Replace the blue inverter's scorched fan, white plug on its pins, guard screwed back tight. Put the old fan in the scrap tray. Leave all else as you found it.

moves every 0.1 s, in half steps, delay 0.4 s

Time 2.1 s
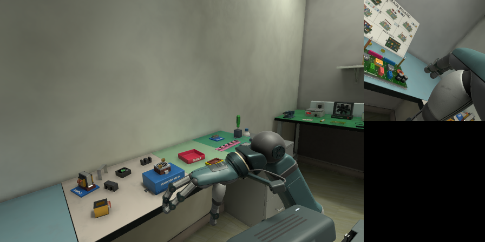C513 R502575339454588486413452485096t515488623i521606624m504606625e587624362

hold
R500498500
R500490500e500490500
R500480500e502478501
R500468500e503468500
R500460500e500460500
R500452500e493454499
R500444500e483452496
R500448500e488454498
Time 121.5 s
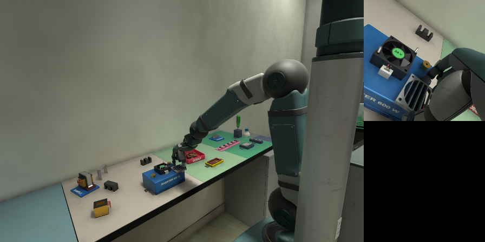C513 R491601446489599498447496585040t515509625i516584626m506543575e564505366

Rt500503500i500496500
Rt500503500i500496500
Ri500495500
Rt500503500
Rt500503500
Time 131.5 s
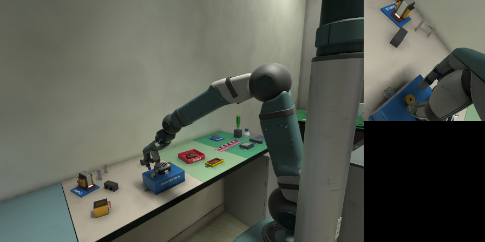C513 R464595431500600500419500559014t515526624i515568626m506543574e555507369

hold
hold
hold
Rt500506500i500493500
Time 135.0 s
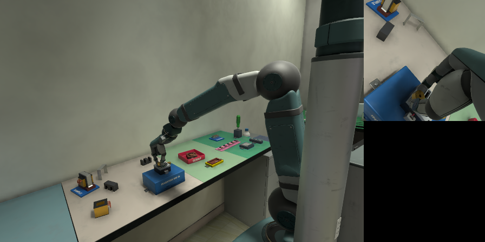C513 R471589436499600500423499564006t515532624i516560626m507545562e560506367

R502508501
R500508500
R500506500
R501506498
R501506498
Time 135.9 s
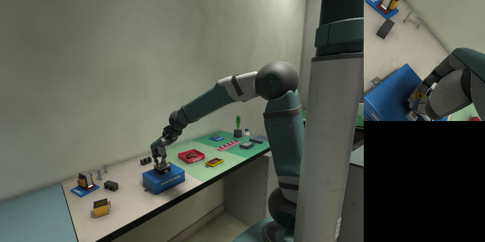C513 R471591436499600500424499565006t515532624i515560626m507545562e559506368

Rt500503499i500497499
Rt500499500i500501500
R500500500t500497500i500503500
Rt500495500i500505500
Rt500494500i500507499m500499505
Rt500497500i500505500m500499504
Rm500499508
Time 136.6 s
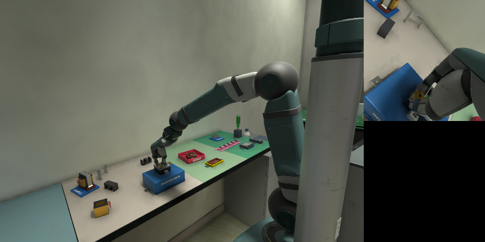C513 R471591436499600500424499565008t515530624i515562626m507545562e559506368

Rm500499507
Ri500499500m500498504
R500500503m500499503
R501502524500504500500m499500502
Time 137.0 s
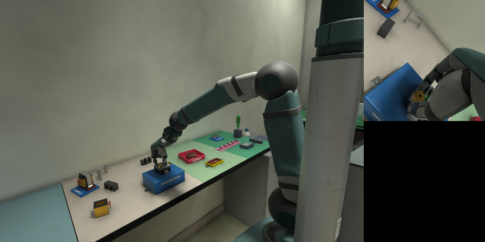C513 R471591436499600500424499565015t515526624i515568626m507544567e559506368

R496504539
R475504508498496499500
R463502464500488500500t500502500m500501501
R490500443500488500500t503506500
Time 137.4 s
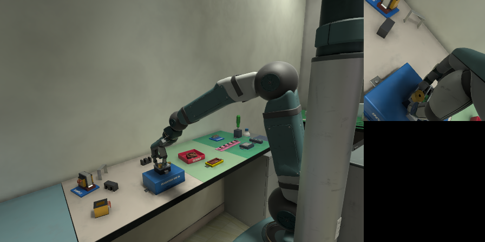C513 R471592438499600500424499565014t515526624i515568626m507542572e558506369

R529500449500496500500t507510500
R558500493500508500500t503505500
R552500538500514500500t501501500
R510502560498512499500
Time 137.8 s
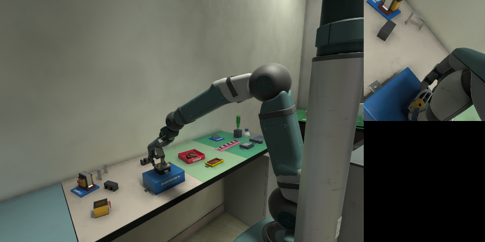C513 R467592434500600500421500562017t513523625i516568626m506543574e557506369

R474502554498504499500i499491498
R445500509500494500500
R448502462500486500500t499499500i499499500
R490498440502488501500i500501500
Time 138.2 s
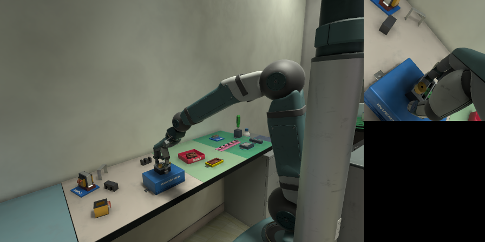C513 R475592438500600500425500566014t516527625i516570626m506543574e560506367

R529500449502496501500t510509499
R555500494500508500500t504505499
R553498539499516502500t501501499
R511502559498512499500
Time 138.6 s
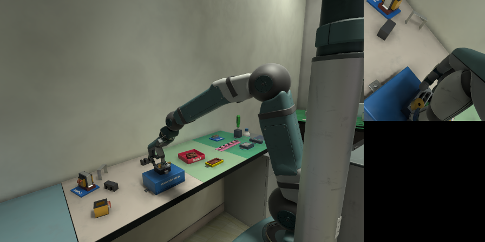C513 R468592434500600500421500561018t512523625i515567625m506543574e557506369

R474500554t499499500i499491499
R445500509500492500500i500497500
R450502463500486500500i500499500
R490498440502488501500
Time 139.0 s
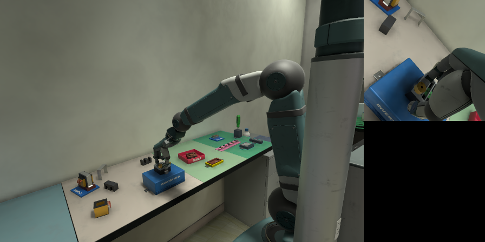C513 R475592438500600500425500567015t516527624i515570625m506543574e560506367

R528500448t510509500
R556500492500508500500t504505500
R555498538499516502500t501501500
R511502559498512499500
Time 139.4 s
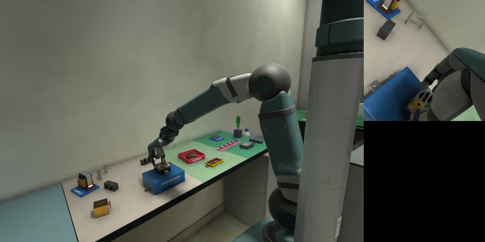C513 R468592434500600500421500562018t512522624i515567625m506543574e557506369

R474502554i499491499
R445500509500492500500i500497500
R450502463500486500500i500499500
R490498440502488501500
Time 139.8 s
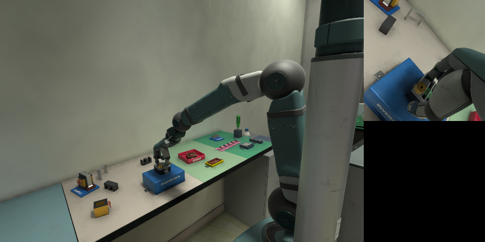C513 R475592438500600500425500567015t516527624i515570626m506543574e560506367

R529500449t509509500
R555500494500508500500t503504500
R553498539499516502500
R510502560498512499500t499500500
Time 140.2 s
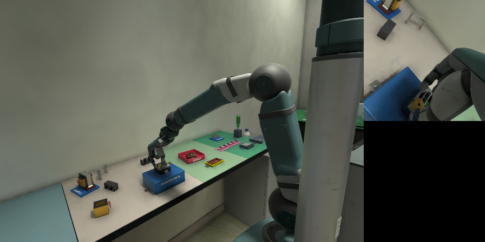C513 R468592434500600500421500562017t513523625i515567625m506543574e557506369

R475500552i499491499
R447500508500492500500i500498500
R450502463500486500500
R490498440500488500500t504503500
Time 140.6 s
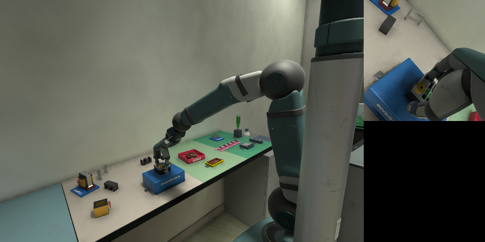C513 R475592438500600500425500567014t516527625i515569626m506543574e560506367

R528500448500496500500t511508500
R555500494500508500500t505504500
R553498539499516502500t501501500
R513502560500512500500
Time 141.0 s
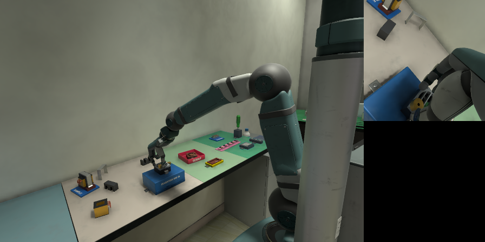C513 R468592434501600500421501562017t512523625i515567626m506543574e557506369

R474502554500504500500i499491498
R445500509500492500500i499497499
R448502462500486500500i500499500
R490498440500488500500i500501500
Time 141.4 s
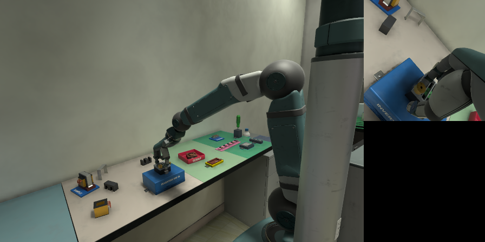C513 R475592438500600500425500567015t516526625i516570626m506543574e560506367

R529500449t510509499
R555500494500508500500t504504499
R553498539499516502500t501501499
R511502559500512500500t499499500
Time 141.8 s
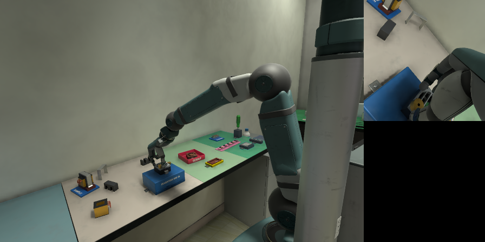C513 R468592434500600500421500562017t513523625i515567625m506543574e557506369

R472500552500504500500i500491499
R445500509500492500500i500497500
R450502463500486500500
R492500441500488500500t504504500
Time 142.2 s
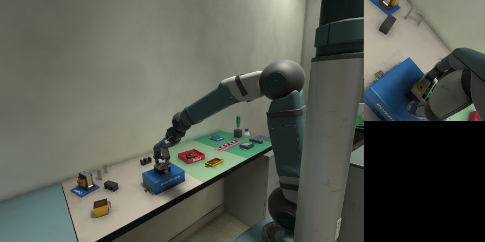C513 R475592438500600500425500567015t516527624i515570625m506543574e560506367

R529500449t510509500
R555500494500508500500t504505500
R552498538499516502500t501501500
R511502559t499500500i499497499
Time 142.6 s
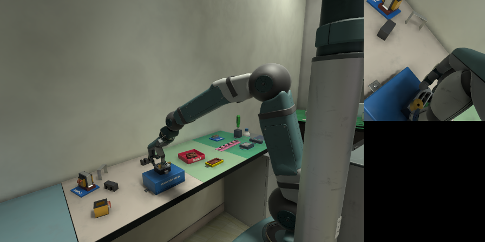C513 R468592434501600500421500562018t512522625i515567625m506543574e557506369

R475500552500504500500i499491499
R447500511500492500500i499497500
R450502463500486500500i500499500
R490500440502488501500
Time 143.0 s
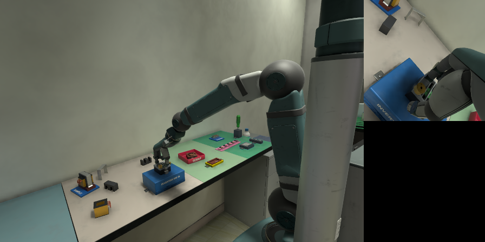C513 R475592438500600500425500567015t516527625i515569626m506543574e560506367

R528500448502496501500t510508500
R555500494500508500500
R554498535499516502500t501501500i500501500
R515502538498510499500
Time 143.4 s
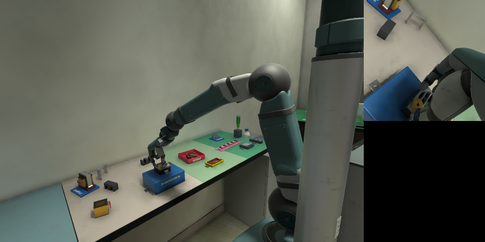C513 R468592434500600500421500561017t512523625i515567626m506543574e557506369

R486500523498500499500i498492499
R475500505i499493499
R484500497i500498500
R497500497500498500500
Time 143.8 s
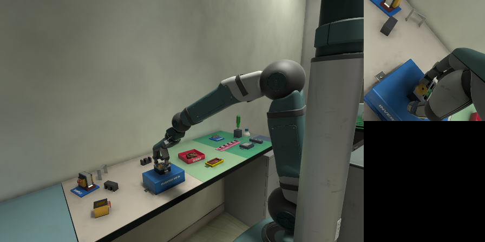C513 R475592436500600500425500566016t516527625i516572626m506543574e561506366

Ri500501500
R498500499
hold
hold
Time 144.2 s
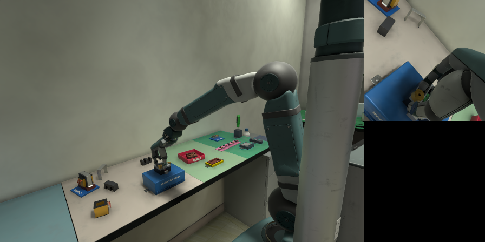C513 R472592436500600500424500564014t516526625i515567626m506543574e559506368

hold
R498500524500504500500
R495500540500506500500
R475502511500498500500
R464500465502488501500
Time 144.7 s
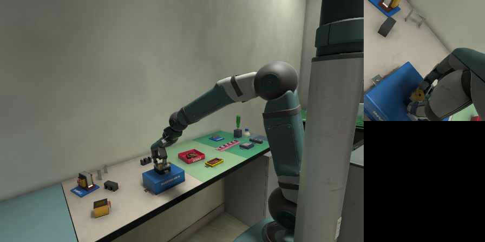C513 R471592436500600500423500564014t516526625i515567626m506543574e559506368

R489500441502488501500t503506499
R528500448500496500500t510509499
R556498492500508500500
R555498538500516500500t501501500
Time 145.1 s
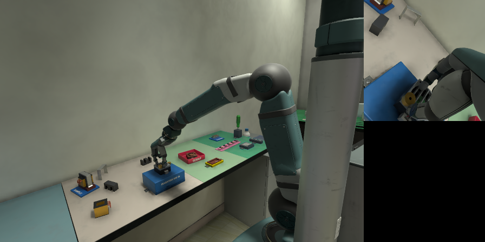C513 R469592439500600500423501564020t509520625i515567626m506543574e556507370

R513502560498512499500t499499500
R479502560i497492498
R450500513500494500500i499496499
R448502462500486500500i500499500
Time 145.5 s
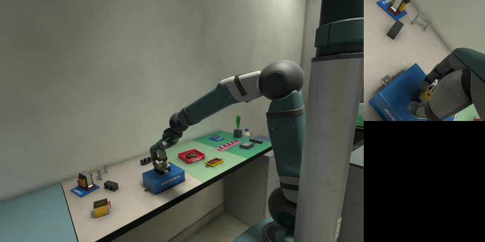C513 R474592432499600501423499564016t516528624i518573627m506543574e562506365

R490498440502488501500
R529500446t513506501
R553500489500508500500t508505500
R552500538499516502500t502502500
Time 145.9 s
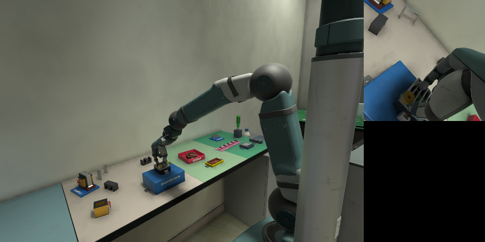C513 R469592439501600500423501564017t507523624i515567625m506543574e556507370

R511502561498512499500
R480502561t498500500i497493499
R452500514500494500500
R450500463500486500500
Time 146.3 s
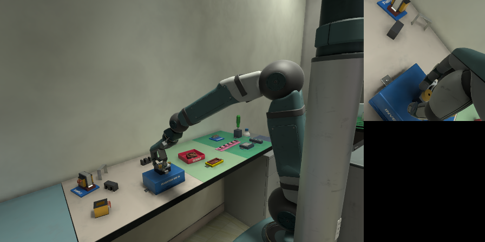C513 R473592432500600500423499563016t516526624i518572626m506543574e561506366

R490498440t504502500i500500499
R529500446t514505501
R553500489500506500500t510505500i500501500
R554498535500514500500t503502500
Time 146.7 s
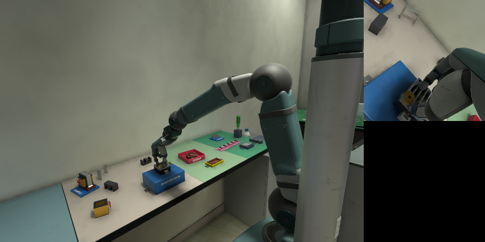C513 R469592439500600500423500564017t506523624i515567626m506543574e556507370

R515502538500510500500t499500500i499498500
R489502529500502500500i496494499
R480500509i498493499
R484500497501498498500i499498500
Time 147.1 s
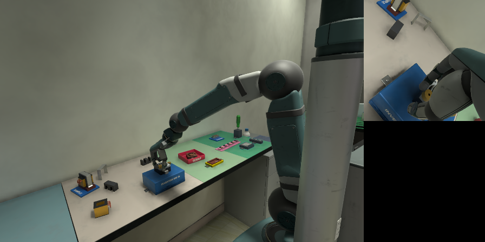C513 R473592432500600500423500563016t517526625i518571626m506543574e562506365

R497500497500498500500
hold
hold
Ri501500500
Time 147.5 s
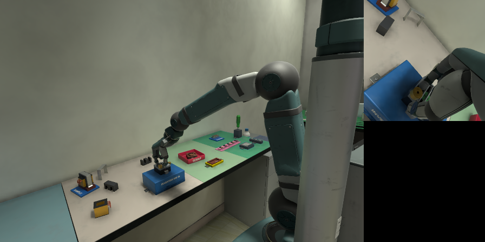C513 R472592436500600500424500565014t515526625i515567625m506543574e559506368

R500498500500498500500t500506500i501494500
R498498499507488495500
R497500497513478490500i500494500
R498500496519468487500t500505500i500493500
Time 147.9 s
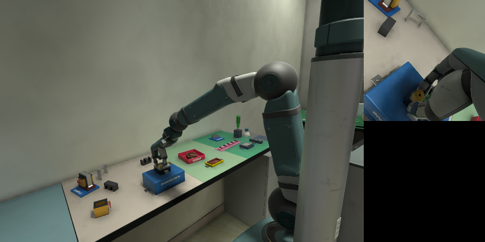C513 R471592436500600500423500564014t515526625i515567626m506543574e559506368

R499500494521464487500t500503499i500496499
R499500494523464488500t501510497i502490496m500500498
R499502494520470491500t501516494i503483493m500500497
R500500497512482495500t501518494i504481493
